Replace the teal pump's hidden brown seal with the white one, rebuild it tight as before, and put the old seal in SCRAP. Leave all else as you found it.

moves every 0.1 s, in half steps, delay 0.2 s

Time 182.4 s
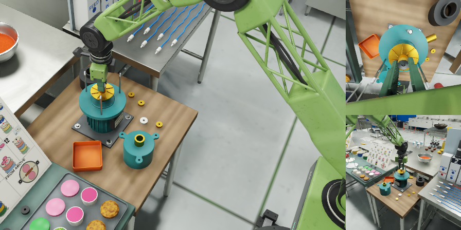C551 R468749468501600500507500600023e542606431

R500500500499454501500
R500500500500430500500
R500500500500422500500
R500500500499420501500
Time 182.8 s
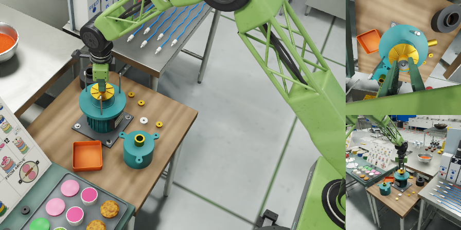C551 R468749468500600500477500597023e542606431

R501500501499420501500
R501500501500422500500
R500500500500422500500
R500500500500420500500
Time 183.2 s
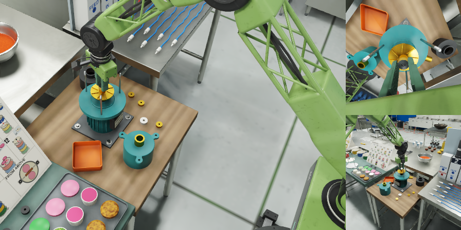C551 R468749468500600500426500567023e542606431

R501500501500420500500
R501500501500422500500
R501500501500422500500
R500500500500422500500
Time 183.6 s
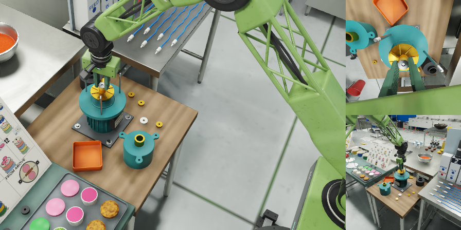C551 R468749468500600500401500513023e542606431

R500500500500422500500
R500500500500420500500
R500500503499420499500
R500500503499422499500
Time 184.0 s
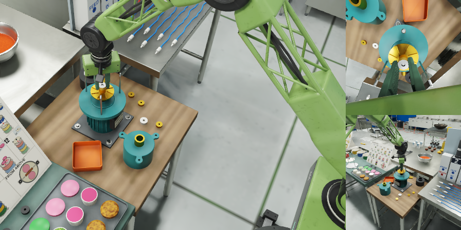C551 R468749468500600500411500454023e542606430

R499500501500422500500
R499500501500420500500
R499500501499420501500
R499500501499422501500
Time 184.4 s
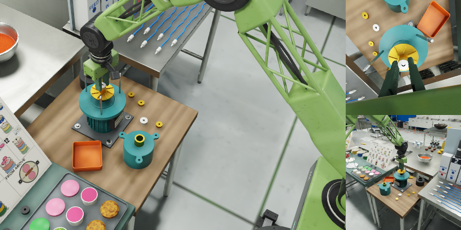C551 R468749468500600500453500412023e542606431

R499500501500422500500
R499500501500422500500
R499500501499422501500
R499500501499420501500
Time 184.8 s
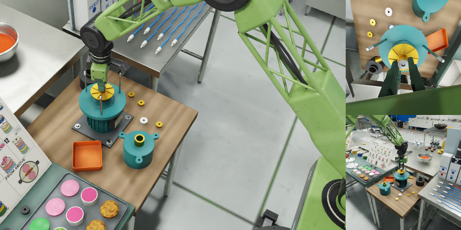C551 R468749468500600500511500401023e542606431

R500500500500420500500
R500502500500422500500
R500502500500422500500
R500502500500420500500
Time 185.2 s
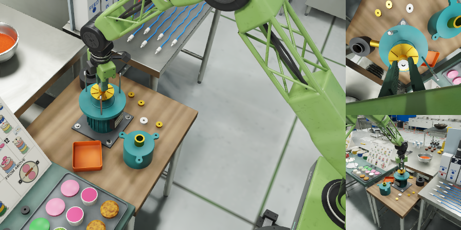C551 R468749468500600500566500425023e542606431

R500502500500420500500
R500502500500422500500
R500502500499422499500
R500502500499420499500
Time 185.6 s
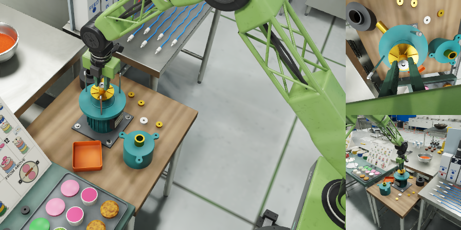C551 R468749468500600501597500475023e542606431

R500502500499420501500
R500502500500422500500
R500502500500422500500
R500502500500426500500
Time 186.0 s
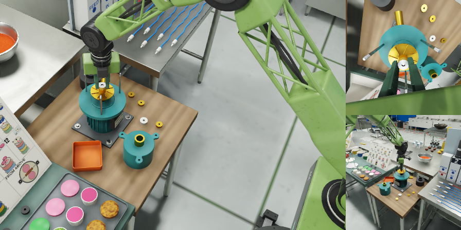C551 R468749468500600500594500535023e542606431

R500502500500454500500
hold
hold
hold
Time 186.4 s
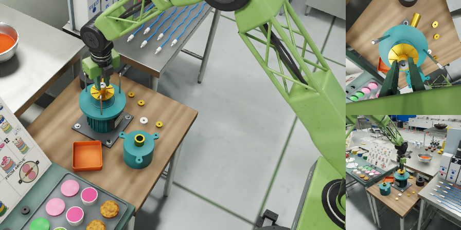C551 R468749468500600500576500565023e542606431

R500502500500500500511
hold
hold
hold
R500498500500510500500
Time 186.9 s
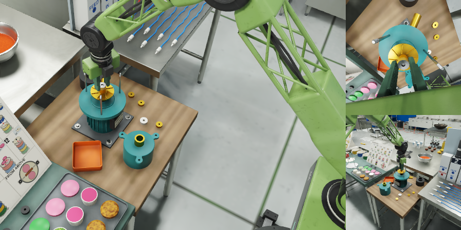C551 R468749468500600500575500566034e542606431

R500498500500524500500
R500498500500542500500
R500500500500562500500
R500500500500576500500
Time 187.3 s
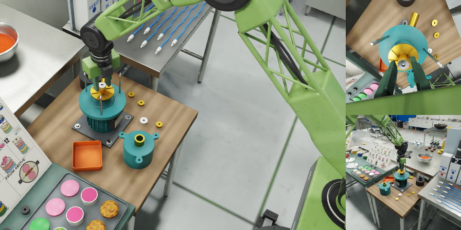C551 R468749468500600500583500555034e542606431

R500500500500580500500
R500500500500580500500
R500500500500580500500
R500500500500580500500
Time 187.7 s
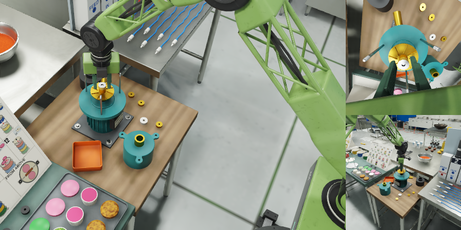C551 R468749468500600500600500502034e543606431

R500500500500580500500
R500500500500578500500
R500500500500578500500
R500500500500580500500
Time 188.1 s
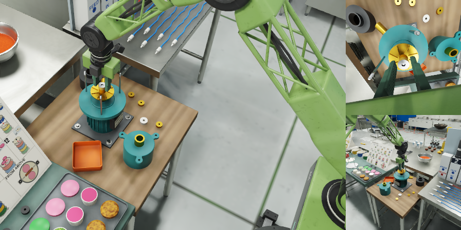C551 R468749468500600500583500444034e543606431

R500500500500580500500
R500500500500580500500
R500500500500580500500
R500500500499580499500
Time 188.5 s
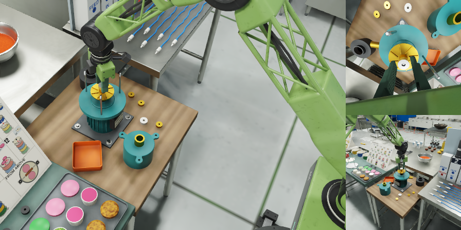C551 R468749468500600500536500407034e543606431

R500500500499580499500
R500500500500578500500
R500500500500578500500
R500500500500580500500
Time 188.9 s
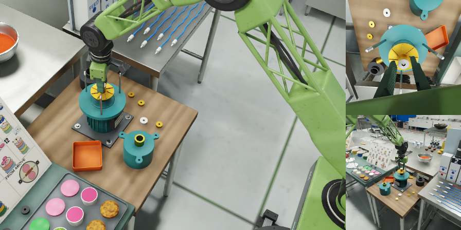C551 R468749468500600500475500403034e543606431

R500502500501580499500
R501500499501580499500
R500500500500580500500
R500500500500580500500
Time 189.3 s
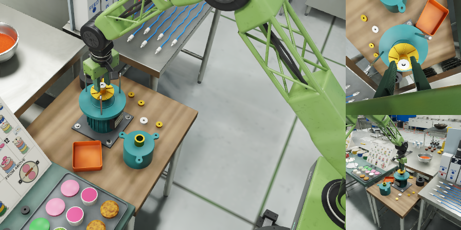C551 R468749468500600500424500434034e542606431

R500500500500580500500
R500500500500580500500
R500500500500578500500
R500500500500578500500
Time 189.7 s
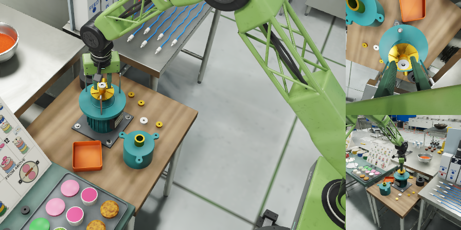C551 R468749468500600500400500490034e542606431

R500500500500580500500
R500500500500580500500
R500500500501580499500
R500500500501580499500
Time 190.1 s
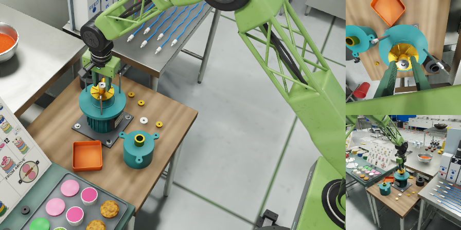C551 R468749468500600500413500549034e543606431

R500500500500580500500
R500500500500580500500
R500500500500578500500
R500500500500578500500
